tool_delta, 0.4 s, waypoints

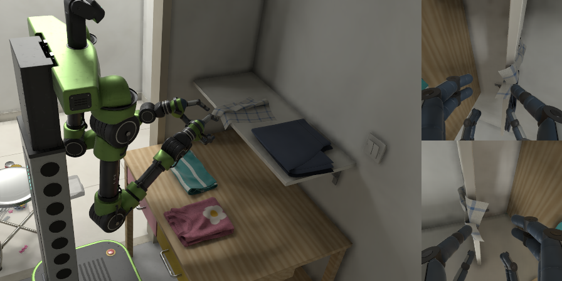R 117 1047 1565, 63 33 71, -20 94 -26, 61, tips 0 -40 146, 12 39 147, -12 39 147. L 71 1044 1649, 94 33 11, 33 -94 2, 59, tips 0 39 145, 12 -38 147, -12 -37 146. Base. Camera 2104, 6 58 81, 99 -10 0

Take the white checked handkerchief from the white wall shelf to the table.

R507476528503501501505t500497500i500503500m500503500 L502529522495500500505t500502500i500498500m500497500 B500500500
